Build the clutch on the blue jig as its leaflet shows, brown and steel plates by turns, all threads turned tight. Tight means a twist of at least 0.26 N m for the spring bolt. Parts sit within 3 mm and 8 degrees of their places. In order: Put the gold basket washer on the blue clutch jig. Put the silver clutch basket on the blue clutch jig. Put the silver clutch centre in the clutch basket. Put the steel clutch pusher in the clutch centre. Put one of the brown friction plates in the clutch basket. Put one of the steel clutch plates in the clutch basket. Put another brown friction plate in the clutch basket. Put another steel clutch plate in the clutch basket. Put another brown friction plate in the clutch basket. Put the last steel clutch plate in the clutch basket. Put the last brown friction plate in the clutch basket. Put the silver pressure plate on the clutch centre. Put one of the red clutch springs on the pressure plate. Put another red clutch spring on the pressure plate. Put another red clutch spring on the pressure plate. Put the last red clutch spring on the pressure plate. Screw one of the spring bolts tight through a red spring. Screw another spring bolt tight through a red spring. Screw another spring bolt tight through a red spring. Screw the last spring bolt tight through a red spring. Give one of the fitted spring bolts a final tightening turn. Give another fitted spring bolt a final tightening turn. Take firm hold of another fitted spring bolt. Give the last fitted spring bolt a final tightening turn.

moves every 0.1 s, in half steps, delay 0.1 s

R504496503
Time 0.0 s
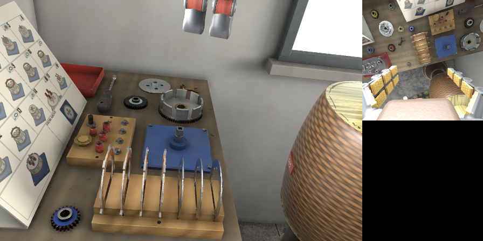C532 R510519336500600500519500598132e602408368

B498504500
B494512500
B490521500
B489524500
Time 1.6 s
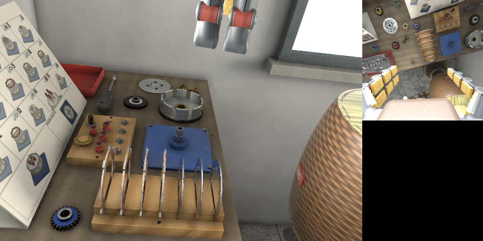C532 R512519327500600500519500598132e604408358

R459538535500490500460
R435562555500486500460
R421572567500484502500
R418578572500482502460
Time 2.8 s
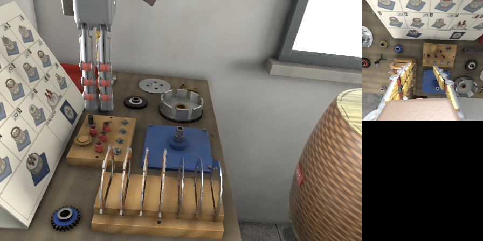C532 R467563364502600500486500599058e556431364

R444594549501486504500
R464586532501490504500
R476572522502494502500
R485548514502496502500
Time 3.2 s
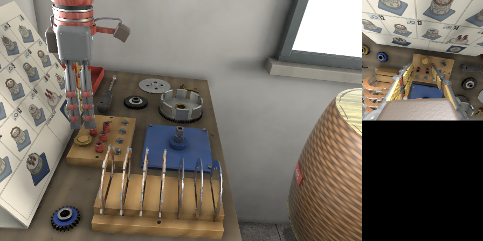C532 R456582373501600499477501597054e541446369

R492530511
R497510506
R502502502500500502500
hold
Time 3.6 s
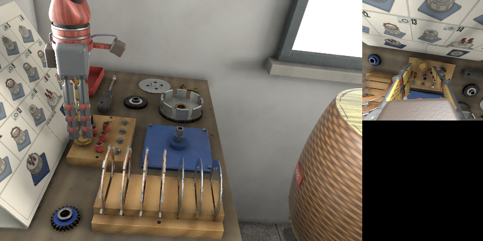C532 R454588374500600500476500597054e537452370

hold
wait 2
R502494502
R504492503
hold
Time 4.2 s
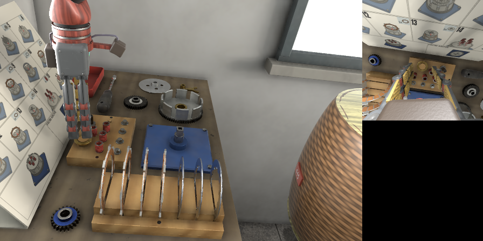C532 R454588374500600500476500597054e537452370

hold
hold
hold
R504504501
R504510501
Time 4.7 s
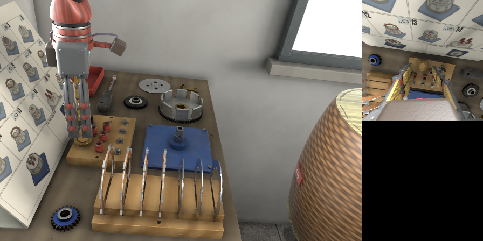C532 R455588374500600500476500597054e537451370

R506514501
R504514501
R504514501
R504514501
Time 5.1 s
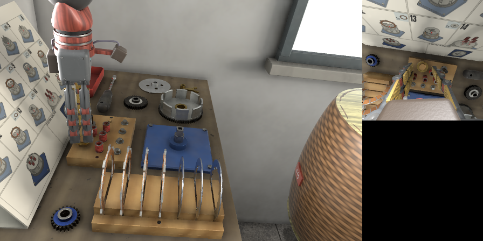C532 R455591374500600500476500597054e536453370

R502514500
R502514500
R502514500
R504512501
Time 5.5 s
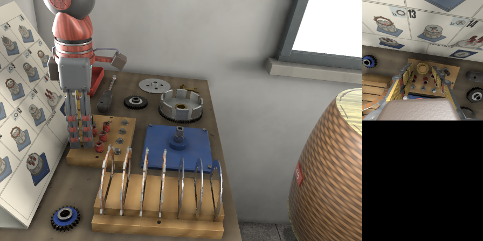C532 R455595374500600500476500597054e535455370

hold
R502498502
hold
R502496502500500500476
hold
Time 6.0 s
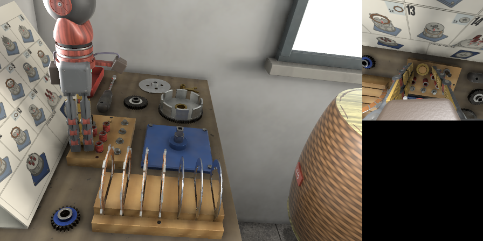C532 R455596374500600500476500597054e534456370

hold
hold
hold
hold
hold
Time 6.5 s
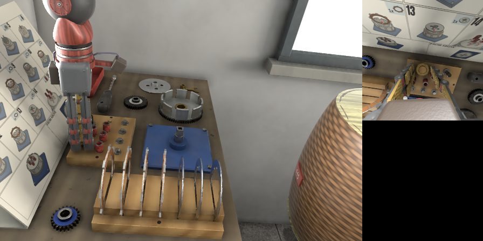C532 R455596374500600500476500597043e534456370

hold
hold
hold
R502496500500500500493
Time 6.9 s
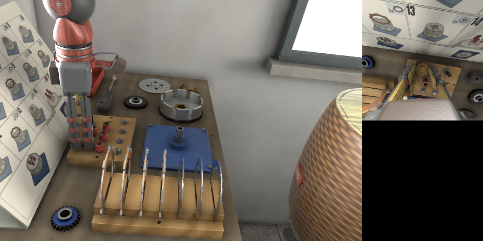C532 R455596374500600500476500597036e534456370

R502496500500500500504
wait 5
R504476503
R508456503
R523452506
R551468511
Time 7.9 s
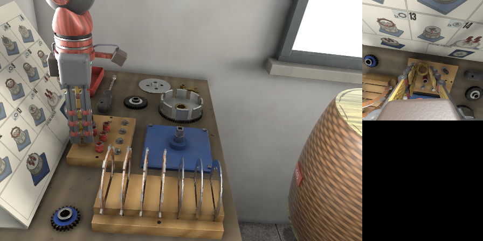C532 R456590374500600500476500597036e538451370

R582482519
R609486526
R627488529
R631488528
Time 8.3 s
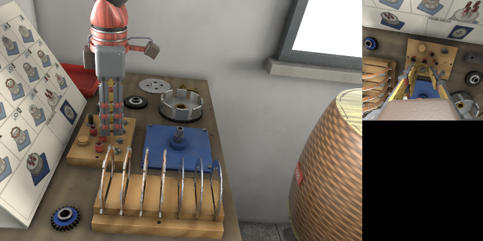C532 R473588378500600500476500597036e545444371

R625490527
R615492525
R598496522
R578498518
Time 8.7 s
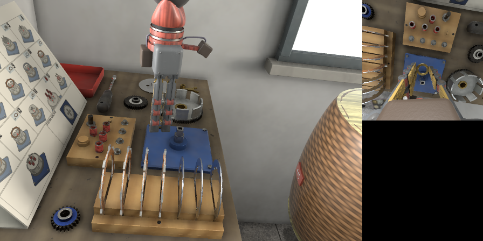C532 R498586383499600500476500597036e560433374

R554498514
R535496510
R517498505
R508498501
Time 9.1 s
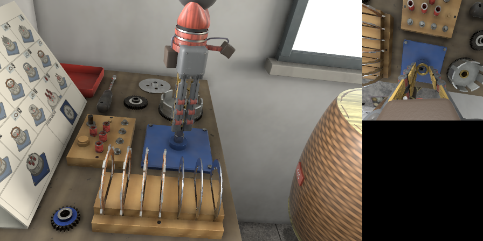C532 R508586386500600500476500597036e566430375

hold
hold
R504504499
R506512499
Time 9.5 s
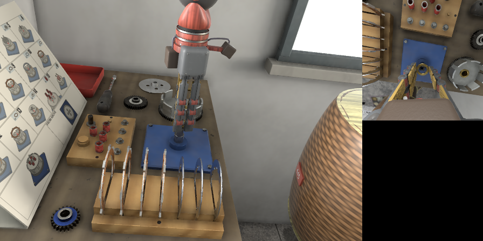C532 R508587385500600500476500597036e566430375

R504514499
R502510500
R502508502
R504508503
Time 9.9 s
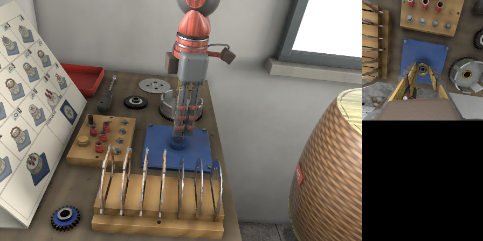C532 R508589385501600500476500597036e564431376

hold
hold
hold
R502506500
R502516500
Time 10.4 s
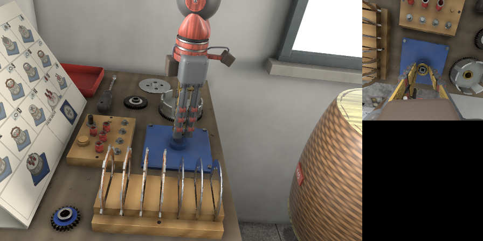C532 R509591385500600500476500597036e563432376

R502522500
R502520502500500502500
R502518500
R502514502500500500512
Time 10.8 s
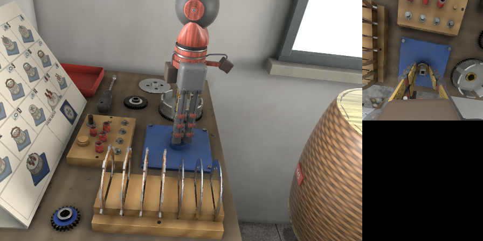C532 R508595385500600500476500597036e561434376

R502508502500500500500
hold
hold
hold
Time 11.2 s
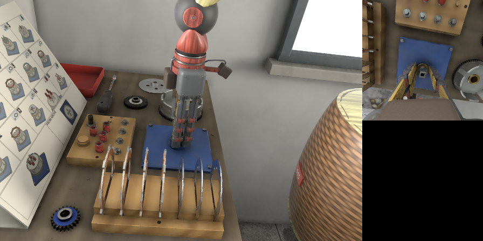C532 R508597385500600500476500597037e559436377

R502496500
hold
hold
hold
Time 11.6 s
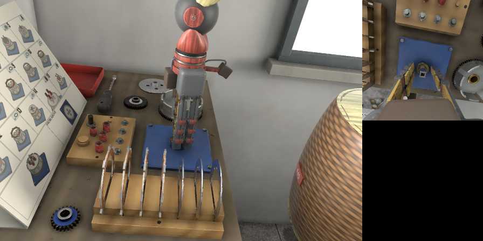C532 R508597385500600500476500597048e559436376

hold
R504476501
R504454501
R502442502
R503450507500500500540
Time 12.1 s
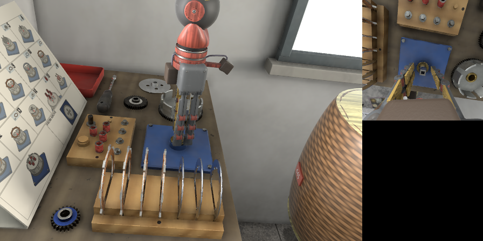C532 R508593385500600500476500597048e562433376

R503464527500504500540
R502476555500508500540
R503486596500514500540
R505494625500516500540
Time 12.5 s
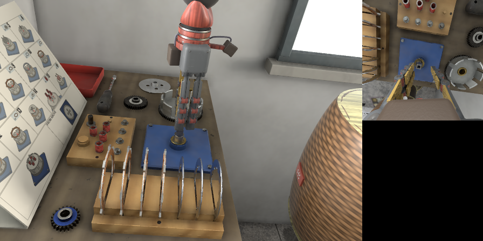C532 R509585392500600500479500598052e567429380

R509504638500518500540
R508512632500518500540
R506520611502516500540
R505524584502512500540
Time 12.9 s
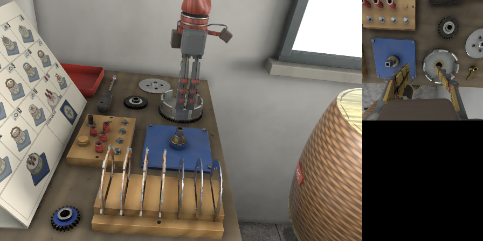C532 R510587419500600499492501600085e566433394

R505524552502508500540
R503522527502504500534
R502512511
hold
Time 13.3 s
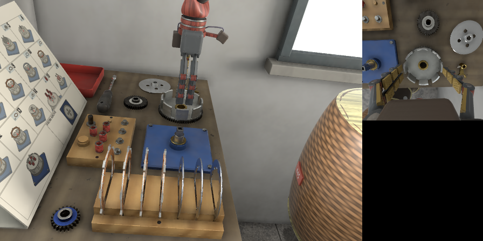C532 R510592429500600499497501600116e564437399

hold
hold
R500498498
hold
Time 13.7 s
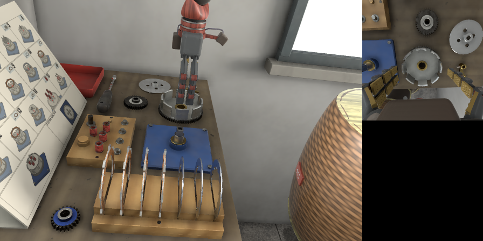C532 R510592430500600499497501600132e564437400

R500498498
R501498496
R501498496
hold
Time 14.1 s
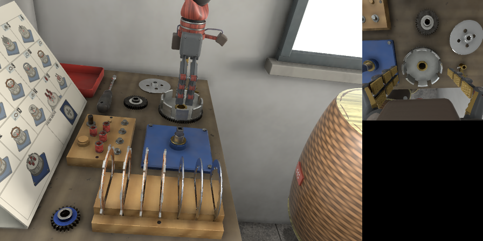C532 R510593429500600500497500600132e564437400

hold
R502504498
R502510498500502498500
R502514498
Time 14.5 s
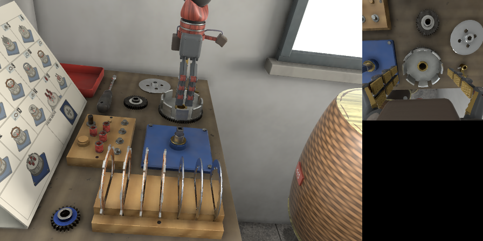C532 R510594429500600500497500600132e563438400

R502514498
R502516498
R504516499
R502514498
